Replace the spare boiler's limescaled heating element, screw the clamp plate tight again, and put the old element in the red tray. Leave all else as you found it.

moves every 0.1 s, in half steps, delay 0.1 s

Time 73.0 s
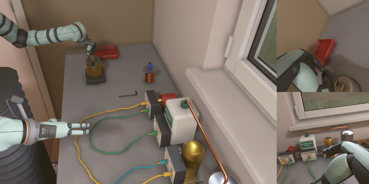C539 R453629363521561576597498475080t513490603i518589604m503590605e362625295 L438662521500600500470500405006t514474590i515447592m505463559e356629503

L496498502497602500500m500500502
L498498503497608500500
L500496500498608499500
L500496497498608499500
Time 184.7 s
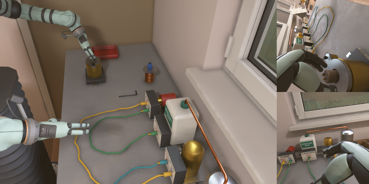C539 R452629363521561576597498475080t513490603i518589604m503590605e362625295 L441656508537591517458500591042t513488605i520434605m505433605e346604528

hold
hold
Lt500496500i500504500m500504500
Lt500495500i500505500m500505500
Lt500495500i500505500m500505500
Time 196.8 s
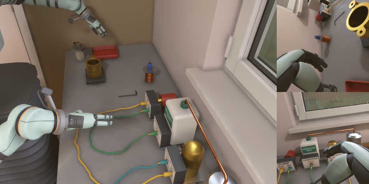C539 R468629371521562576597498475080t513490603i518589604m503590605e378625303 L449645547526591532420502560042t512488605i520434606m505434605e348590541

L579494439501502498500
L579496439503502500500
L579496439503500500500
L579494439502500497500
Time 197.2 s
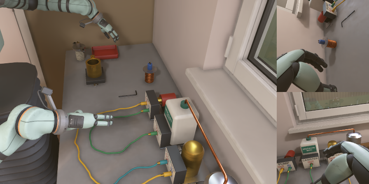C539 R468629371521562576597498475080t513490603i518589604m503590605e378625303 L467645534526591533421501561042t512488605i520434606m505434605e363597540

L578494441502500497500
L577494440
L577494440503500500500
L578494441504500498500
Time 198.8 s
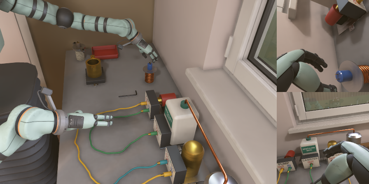C539 R468629371521561576597498475080t513490603i518589604m503590605e378625303 L515654499528588537421500561042t512488605i520434606m505434605e414605507

L499512502
L499526504
L499534504501500498500
L498536503
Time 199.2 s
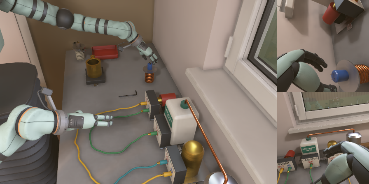C539 R468629371521561576597498475080t513490603i518589604m503590605e378625303 L516658500529588537421500561042t512488605i520434606m505434605e414606506

L497528500
L497518500
L497508500
hold
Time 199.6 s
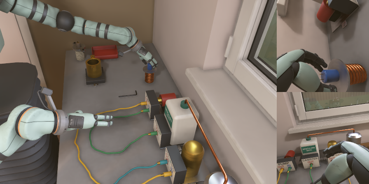C539 R469629371521561576597498475080t513490603i518589604m503590605e378625303 L516664500529588538421500561042t512488605i520434606m505434605e415607503

hold
Lt500496500i500504500m500503500
Lt500494500i500506500m500505500
Li500506500m500505500
Lt500495500i500506500m500505500
Lt500495500i500506500m500505500
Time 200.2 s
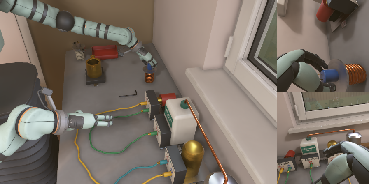C539 R468629371521561576597498475080t513490603i518589604m503590605e378625303 L516664500529588538421500561032t512483605i520439606m505438605e415607503

Lt500495500i500506500m500505500
Lt500495500i500506500m500505500
Lt500497500i499501500m500505500
L497498500t500500499m500505500
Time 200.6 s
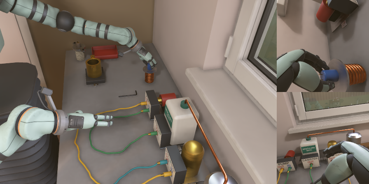C539 R469629371521561576597498475080t513490603i518589604m503590605e378625303 L516664500529588538421500561023t513479605i521444606m505444605e415607503

Lt501495499i499505499m500501499
Lt501488497i499509498m500503498
Lt501486497m500504498
hold
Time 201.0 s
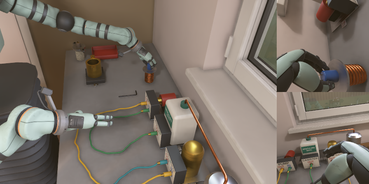C539 R468629371521561576597498475080t513490603i518589604m503590605e378625303 L516664500529588538421500561021t512479605i520446606m505445605e415607503

hold
L497474500
L494450501
L482428501500502500500t502486496i499508497m500505498
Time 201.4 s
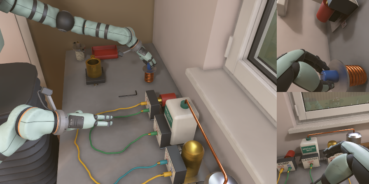C539 R469629371521561576597498475080t513490603i518589604m503590605e378625303 L515662500529588538421500561020t512478605i520446606m505445605e414607504

L460416503500506500500i499509497
L432424508500512500500t502484495m500506497
L411440509500518500500i498510497
L402452512499520502500
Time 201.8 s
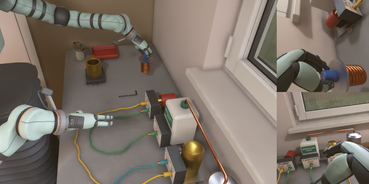C539 R469629371521561576597498475080t513490603i518589604m503590605e378625303 L510649500530588537423500563020t512478605i521446606m506445605e406606515

L399458513499520502500
L396458513499518502500e415484559
L396460510499518502500
L397460512499520502500
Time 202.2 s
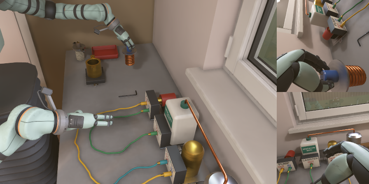C539 R468629371521561576597498475080t513490603i518589604m503590605e378625303 L486638503536588532434500575020t512478604i521446606m506445605e387604530

L397460512499520502500
L397460512499520502500
L396460513499520502500
L397462512500520500500
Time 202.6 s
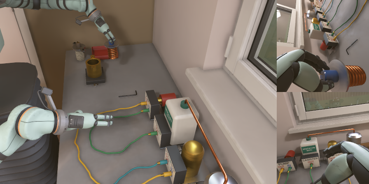C539 R468629371521561576597498475080t513490603i518589604m503590605e378625303 L464630505540588526445500584020t512478604i521446606m506445605e368594540

L403470511500518500500e409434515
L422498508499516502500
L445526504499512502500
L470538503
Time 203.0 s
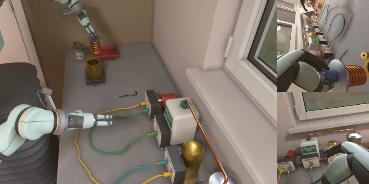C539 R468629371521561576597498475080t513490603i518589604m503590605e378625303 L444626507543588520457500590020t512478604i521446606m506445605e349581544

L489538502
L497522500
Lt503484496m499506498
hold
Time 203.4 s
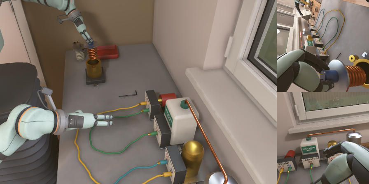C539 R468629371521561576597498475080t513490603i518589604m503590605e378625303 L440633508543588519459500591020t512478604i521446606m506445605e345585542

hold
hold
hold
hold
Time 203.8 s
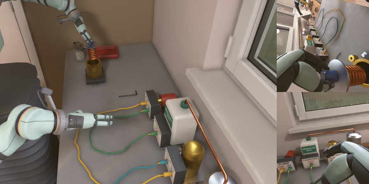C539 R468629371521561576597498475080t513490603i518589604m503590605e378625303 L440634508543588519459500591020t513478605i521446606m505446605e345585542

hold
L500508497500500503500
L501522496499500504500
L502534497
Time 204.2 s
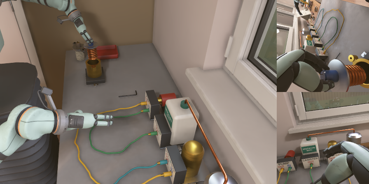C539 R468629371521561576597498475080t513490603i518589604m503590605e378625303 L440635508542589519459500591020t513478605i521446606m505446605e346585542

L498542499
L498550499
L498552499
L498546499
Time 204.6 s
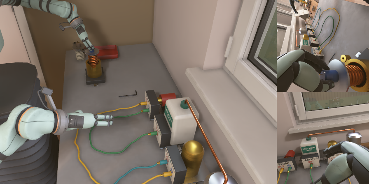C539 R468629371521561576597498475080t513490603i518589604m503590605e378625303 L441645508541589519459500591020t513478605i521446606m505446605e346593540

L497538498
L497524498
L498514499
L497510500
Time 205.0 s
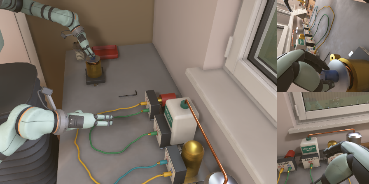C539 R468629371521562576597498475080t513490603i518589604m503590605e378625303 L441654508541589519459500591020t513478605i521446606m505446605e346599538

L498508499
L498508499
L498508499
L498504499
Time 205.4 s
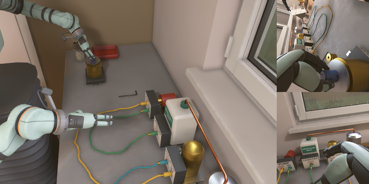C539 R468629371521561576597498475080t513490603i518589604m503590605e378625303 L441657508541589519459500591020t513478605i521446606m505446605e346601537

hold
hold
L500496500
hold
hold
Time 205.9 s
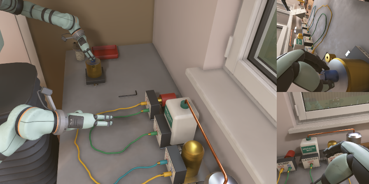C539 R468629371521561576597498475080t513490603i518589604m503590605e378625303 L441658508541589519459500591019t513478605i521446606m505446605e346601537

Lt501484495
L498496499
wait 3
Lt501489497i499507498m500504499
Lt500497500i500502500m500501500
Lt500501500i500499500m500499500
